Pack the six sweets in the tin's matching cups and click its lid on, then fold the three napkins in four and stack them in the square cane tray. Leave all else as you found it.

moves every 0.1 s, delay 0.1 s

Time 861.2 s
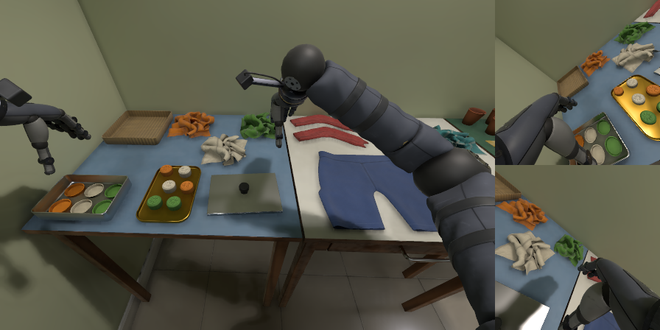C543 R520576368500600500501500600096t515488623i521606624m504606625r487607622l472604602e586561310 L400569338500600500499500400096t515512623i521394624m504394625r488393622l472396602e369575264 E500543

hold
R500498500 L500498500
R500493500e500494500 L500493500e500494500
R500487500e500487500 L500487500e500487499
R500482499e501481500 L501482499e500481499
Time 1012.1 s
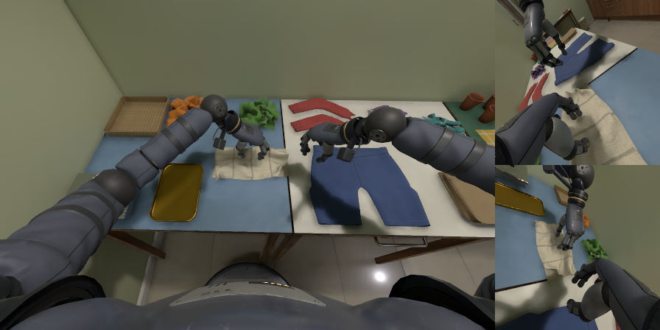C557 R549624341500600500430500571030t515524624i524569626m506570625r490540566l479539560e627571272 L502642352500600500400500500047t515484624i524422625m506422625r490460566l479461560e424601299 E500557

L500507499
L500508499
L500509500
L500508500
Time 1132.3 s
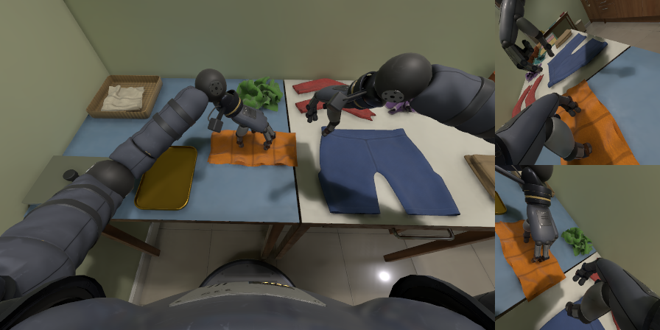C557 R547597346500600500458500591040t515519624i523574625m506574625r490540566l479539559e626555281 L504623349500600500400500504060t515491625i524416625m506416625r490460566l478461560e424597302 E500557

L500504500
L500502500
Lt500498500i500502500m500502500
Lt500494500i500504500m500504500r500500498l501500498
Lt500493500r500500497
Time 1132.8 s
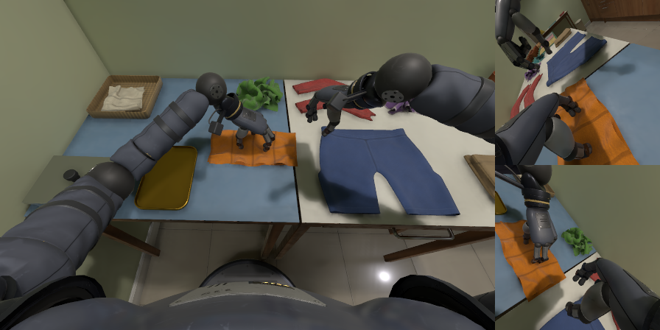C557 R547597346500600500458500591040t515519624i523574625m506574625r490540566l479539559e626555281 L504624349500600500400500503059t515491625i524416625m507417625r490460566l478461560e424597302 E500557

Li500503500m500504500l501500497
Li500503500r500500497
Lt501491499i499505500m500505499r500500497l500500498
Lt501486498i499508499m500507499l500500498
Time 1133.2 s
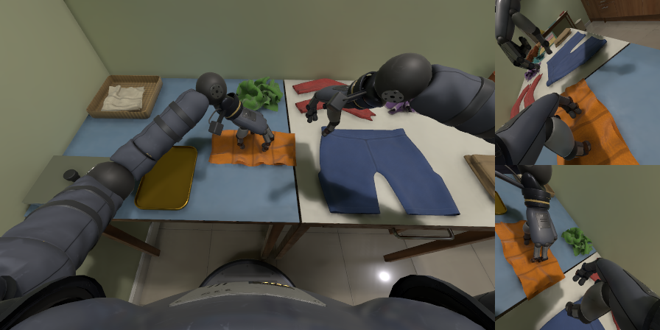C557 R547597346500600500458500591040t515519624i523574625m506574625r490540566l479539559e626555281 L504624349500600500400500503050t515486625i524421625m506421625r490460562l479461556e424597302 E500557

R500500500 Lt501485498i499508499m500508499r500500497l500500498
Lt501488498i500509499m500508499l501499498
Lt500491498i500508499m500507499r500499497l501499498
Lt500493498i500508499m500506499l500499498
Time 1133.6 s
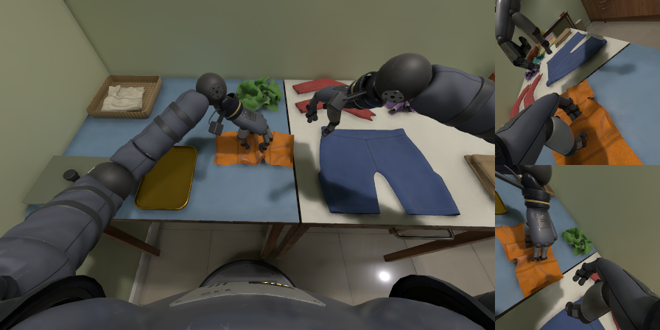C557 R547597345500600500458500591040t515519624i523574625m506574625r490540566l479539559e626555281 L504624349501600500400501503025t516470622i523430624m506431624r490460559l479460554e424597302 E500557

Lt500494499m500505499r500499498
Li500505500m500504500l500499498
Lt500496500i500504500m500504500r499499498
Lt500496500i500504500m500504500l500499499
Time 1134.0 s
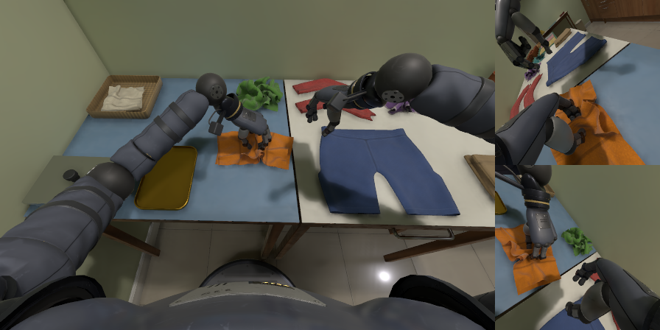C557 R547597345500600500458500591040t515519624i523574625m506574625r490540566l479539559e626555281 L504624349501600500400501503013t516465622i523436624m506437623r490459557l479459551e424597302 E500557

Lt500496500i500504500m500504500r499499499
Lt500496499i500504499m500504499r500499499
Lt500496499i500505500m500504500
Lt500496499r500499500
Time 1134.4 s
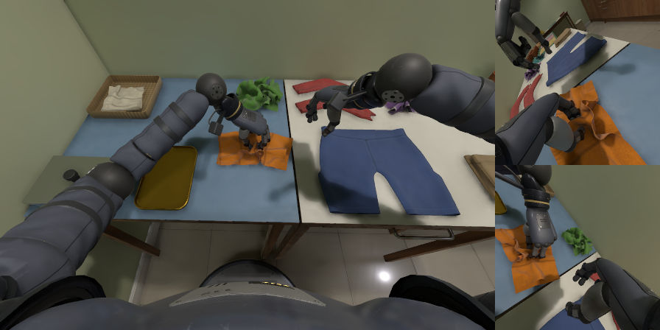C557 R547597345500600500459500591040t515519624i523574625m506574625r490540566l479539559e626555281 L504624349500600500400500503005t516461621i523441624m506441623r490458556l478458551e424597302 E500557

Lm499502500
Lt500496499i499504499m499503499
R500500500 Lt500496499m500504499
hold
Lt501496499i500503499
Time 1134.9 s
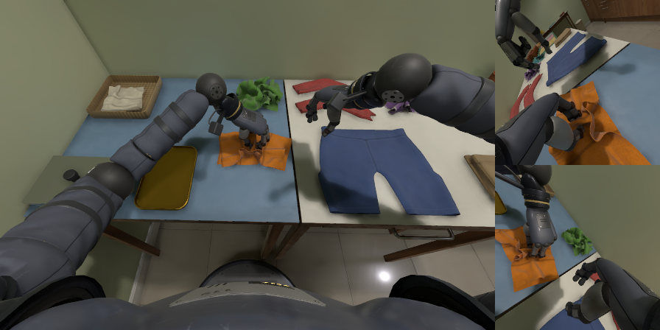C557 R547597345500600500458500591040t515519624i523574625m506574625r490540566l479539559e626555281 L504624349500600500400500503000t516459621i523443624m506444623r490457556l478458551e424597302 E500557

Lt501495499i500504499
hold
Lm499503499
Lt500494498i499504499m499504499
Lt501490496i499507498m499506498
Lt501487495i499508497m500507497
Lt502486494i499509497m500507497
Lt502485494m500507497
Lm499508497
Li498509497
Lt502484494
Li498510497m500508496
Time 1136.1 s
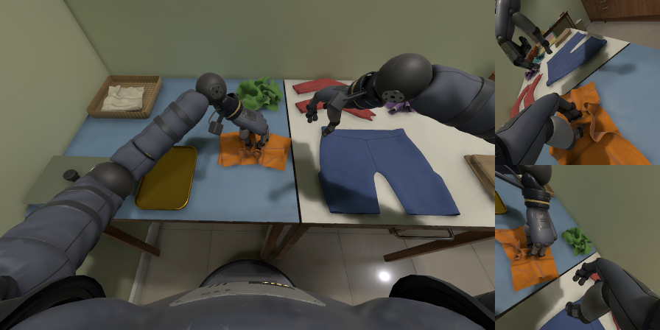C557 R547597345500600500459500591040t515519624i523574625m506574625r490540566l479539559e626555281 L504624349500600500400500503000t516459622i524445625m506446624r490457556l478458551e424597302 E500557

hold
L500500500t501485495i498509497m500508497
L500498500t501486495m500507497
L500494500t501487495i498508497
L500488500t501488495m500507497
L500482500t501489496
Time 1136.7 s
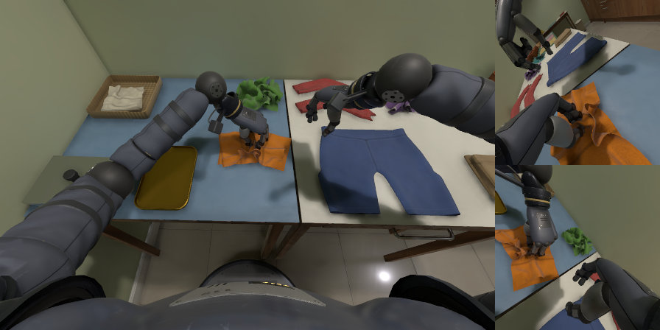C557 R547597345500600500458500591040t515519624i523574625m506574625r490540566l479539559e626555281 L504622349500600500400500503000t515459623i524445625m506446624r490457556l478458551e424596303 E500557

L500478499
L500477500m499506497
L500476500
L500476500t501489496
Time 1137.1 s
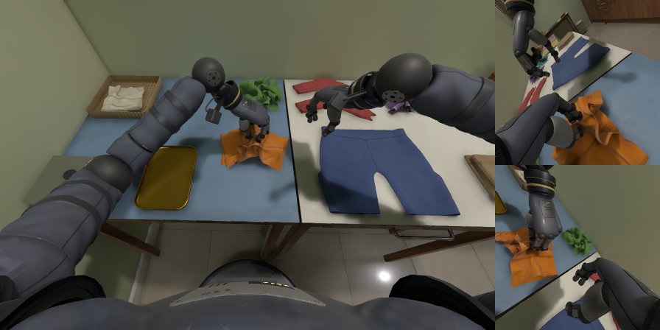C557 R547597345500600500458500591040t515519624i523574625m506574625r490540566l479539559e626555281 L504613349500600500400500503000t515459623i524446625m506447625r490457556l478458551e424592306 E500557

L499476500
L498476501
L498477501
L498477501i499506498
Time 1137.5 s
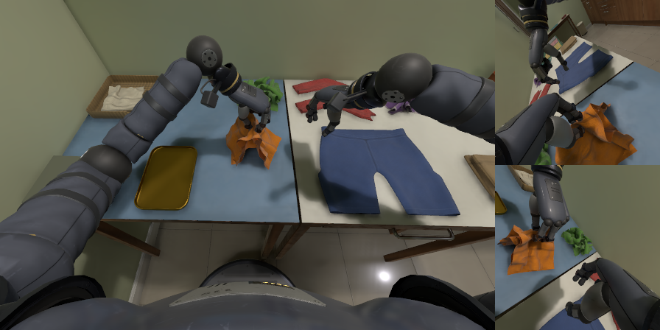C557 R547597345500600500458500591040t515519624i523574625m506574625r490540566l479539559e626555281 L503602349500600500400500503000t515459623i524446625m506447625r490457556l478458551e425587309 E500557

L498476501
L498476501
L498477501
L498478501
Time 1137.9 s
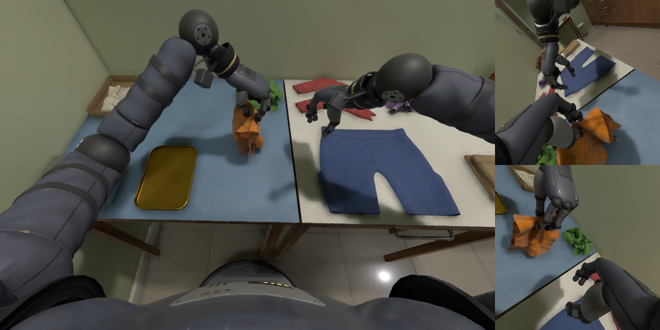C557 R547597345500600500458500591040t515519624i523574625m506574625r490540566l479539559e626555281 L502591350500600500400500503000t515459623i524446625m506447624r490457556l478458551e425582312 E500557

L499481501
L499486501
L499491501
L500496500
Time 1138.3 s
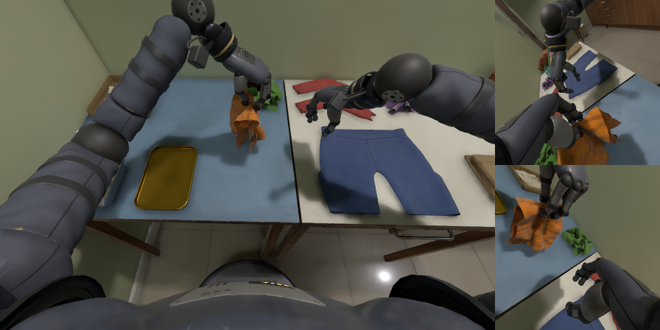C557 R547597345500600500458500591040t515519624i523574625m506574625r490540566l479539559e626555281 L502584350500600500400500503000t515459623i524446625m506447624r490457556l478458551e426578314 E500557

hold
hold
hold
hold
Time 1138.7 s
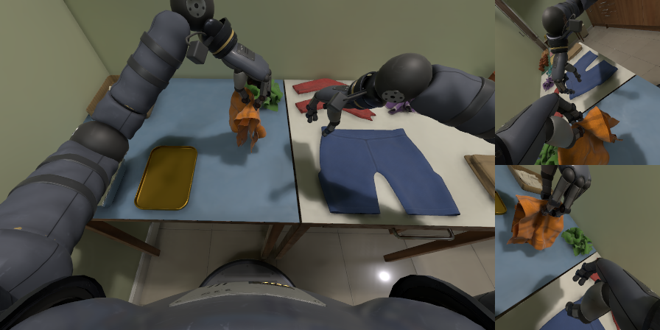C557 R547597345500600500458500591040t515519624i523574625m506574625r490540566l479539559e626555281 L502583350500600500400500503000t515459623i524446625m506447624r490457556l478458551e426578314 E500557

hold
hold
hold
hold
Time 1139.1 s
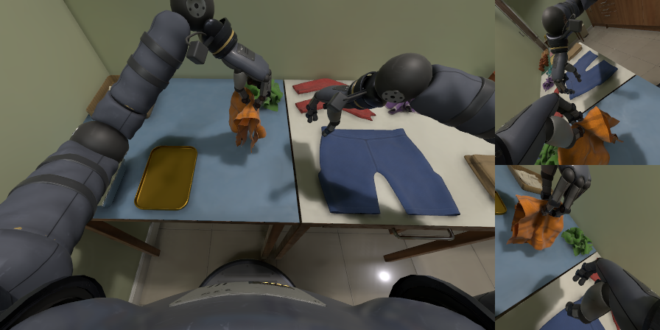C557 R547597345500600500458500591040t515519624i523574625m506574625r490540566l479539559e626555281 L502583350500600500400500503000t515459623i524446625m506447624r490457556l478458551e426578314 E500557

hold
hold
hold
hold
L496499502500499500500
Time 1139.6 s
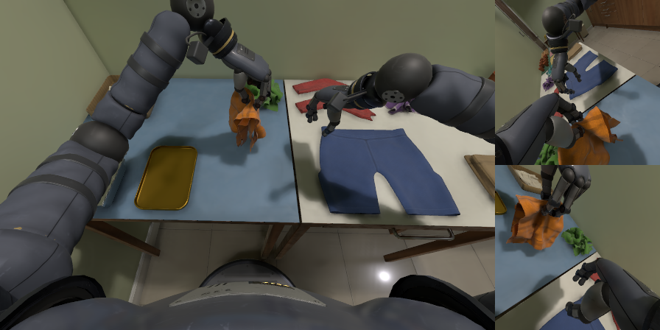C557 R547597345500600500459500591040t515519624i523574625m506574625r490540566l479539559e626555281 L502583350500600500400500503000t515459623i524446625m506447624r490457556l478458551e426578314 E500557

L491498504501497499500
L483498507501494497500
L476498510502492495500
L470498514502490495500
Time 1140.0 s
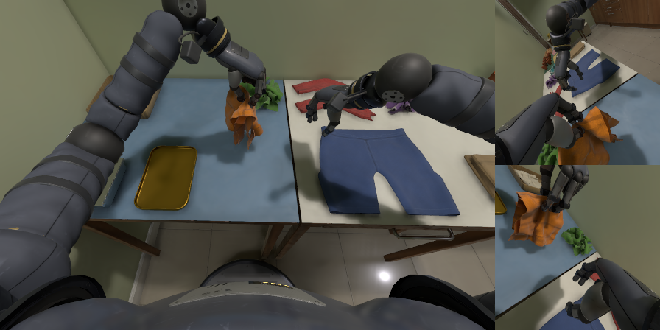C557 R547597345500600500458500591040t515519624i523574625m506574625r490540566l479539559e625555281 L496582353503600501400503497000t515459623i524446625m506447624r490457556l478458551e420580312 E500557

L466497516502489494500
L465497516503489494500
L465497515503489494500
L466498515503489494500
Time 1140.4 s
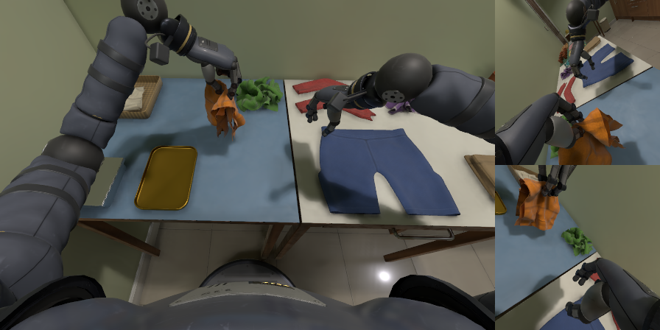C557 R547597345500600500458500591040t515519624i523574625m506574625r490540566l479539559e626555281 L482581360512599507403513481000t515459623i524446625m506447625r490457556l478458551e409582306 E500557

L466498516503489494500
L466497516502489494500
L466497516502489494500
L466497516503488494500
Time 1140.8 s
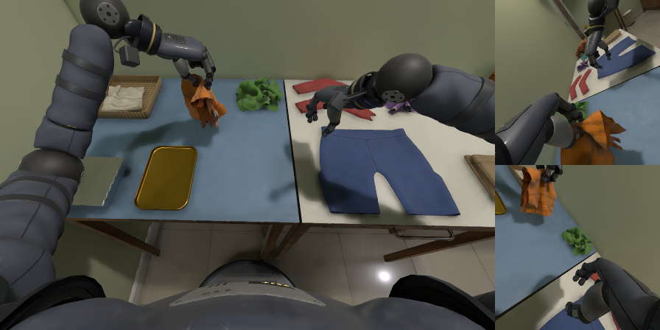C557 R547597345500600500458500591040t515519624i523574625m506574625r490540566l479539559e626555281 L467580367520597513409523465000t515459623i524447625m506447625r490457556l478458551e401584300 E500557

L466498516503488494500
L466498515503489494500
L466497515503489494500
L466497516503488494500
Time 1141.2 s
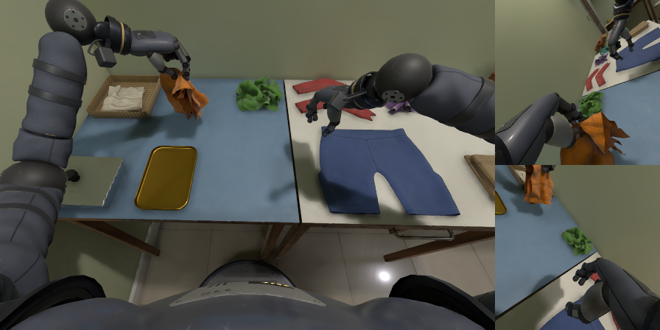C557 R547597345500600500458500591040t515519624i523574625m506574625r490540566l479539559e626555281 L452579375526594521419533451000t515459623i524447625m506447624r490457556l478458551e395586294 E500557

L466498516503488494500
L467499515503488494500
L468498516503487493500
L468499517504487494500
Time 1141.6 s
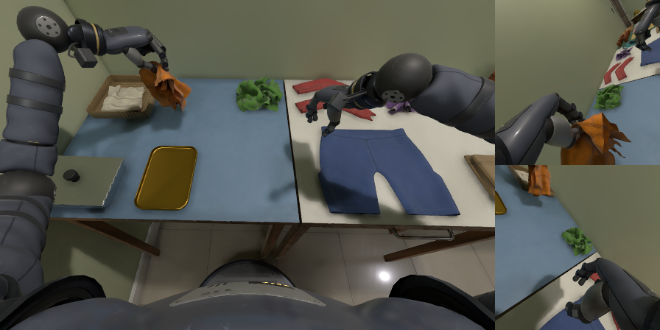C557 R547597345500600500458500591040t515519624i523574625m506574625r490540566l479539559e626555281 L437578382530590531434543439000t515459623i524447625m506447624r490457556l478458551e391588289 E500557

L469500517506488495500
L470501518507488496500
L470502520507488497500
L471502520507488498500
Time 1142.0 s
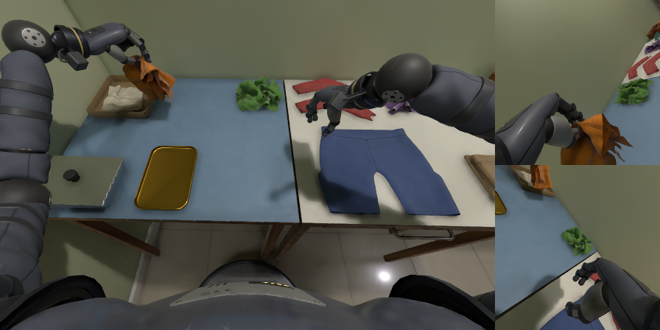C557 R547597345500600500458500591040t515519624i523574625m506574625r490540566l479539559e626555281 L423578391530584544450553432000t515459623i524447625m506447624r490457556l478458551e390590287 E500557

L472503520508488498500
L473503520508487497500
L474503520508487497500
L474503520508487497500
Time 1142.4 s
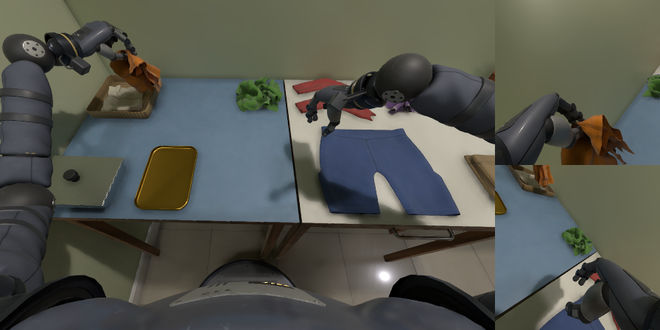C557 R547597345500600500458500591040t515519624i523574625m506574625r490540566l479539559e626555281 L410579400524577559465563431000t515459623i524447625m506447624r490457556l478458551e392592286 E500557

L474503520508487497500
L474503520508487497500
L474503520508487498500
L474503520509487498500
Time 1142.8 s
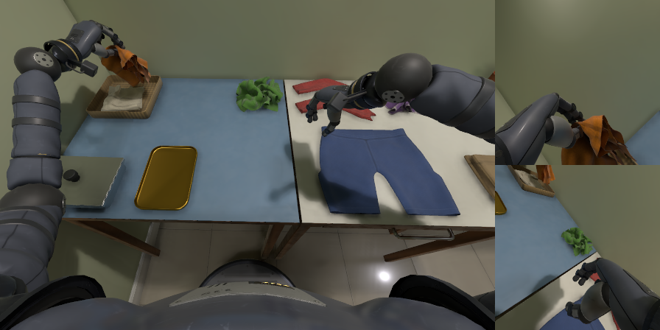C557 R547597345500600500459500591040t515519624i523574625m506574625r490540566l479539559e626555281 L398580410515569571482573434000t515459623i524447625m506447624r490457556l478458551e396594288 E500557

L474503520508487497500
L479503517507489497500
L483502513505491498500
L489501509504494499500
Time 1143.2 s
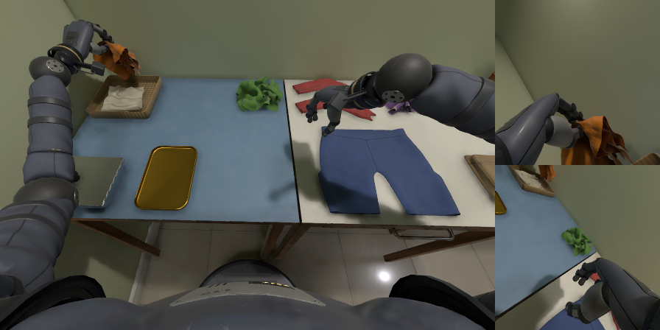C557 R547597345500600500459500591040t515519624i523574625m506574625r490540566l479539559e626555281 L388581418504560580496580440000t515459623i524447625m506447624r490457556l478458551e400594292 E500557

L493500505502496500500
L497500502501498500500
hold
hold
